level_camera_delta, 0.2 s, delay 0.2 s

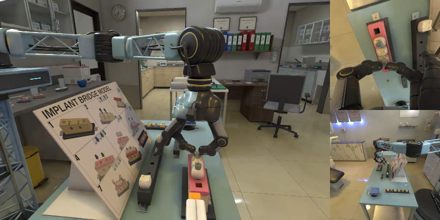R 85 255 433, 0 100 0, -92 0 39, 7, tips 0 -18 158, 30 102 172, 0 13 160, -30 102 172. Camera 1224, 0 29 96, 100 1 0

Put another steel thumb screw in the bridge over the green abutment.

R500503500500485500504t500498500i500499501m500502500r500500500
